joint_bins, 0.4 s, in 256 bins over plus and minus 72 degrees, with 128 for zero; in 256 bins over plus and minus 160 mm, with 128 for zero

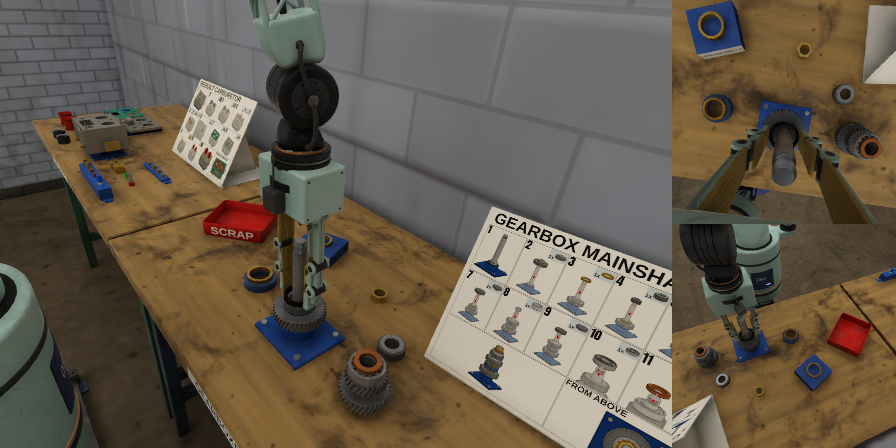R joints 20 29 137 -1 13 -21, 510 -174 118, 0 0 -100, 2 -100 0, 58. Torso joints 153. Camera 169 -640 578, 58 65 -50, 76 -64 5

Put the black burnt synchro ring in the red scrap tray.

128 115 124 129 145 121 70 128
